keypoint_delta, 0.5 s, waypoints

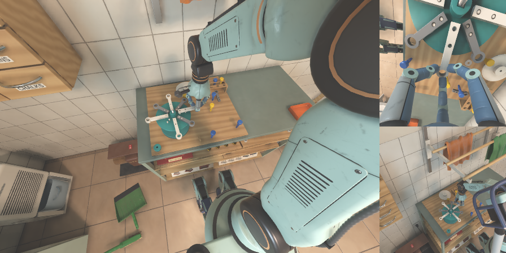R 33 455 370, -2 100 -1, 2 1 100, 20, tips 0 -17 147, 15 9 147, -16 10 146. Base. Camera 596, 0 87 50, 100 0 0

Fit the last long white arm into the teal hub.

R497505507507499503507501474t500510496i487492493m512493494 B500500500
